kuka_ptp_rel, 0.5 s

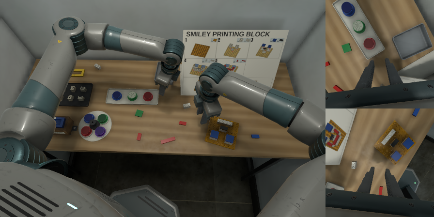R joints 95 19 -102 103 -87 79 -55, 559 -22 107, -1 0 -100, -67 -74 0, 34. L joints 87 33 -97 100 83 -91 -14, 604 191 75, -2 16 -99, 99 14 0, 34. Torso joints 688. Base. Camera 175 -113 878, 38 28 -88, 55 -83 -3

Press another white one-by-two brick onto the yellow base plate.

R: PTP_REL {A1 -4.06, A2 -10.93, A3 -0.07, A4 -17.48, A5 -0.28, A6 -0.61, A7 -6.12}
L: PTP_REL {A1 1.62, A2 12.29, A3 -2.49, A4 3.14, A5 -3.59, A6 -0.93, A7 -11.89}
SET_torso({t1 -3.9})
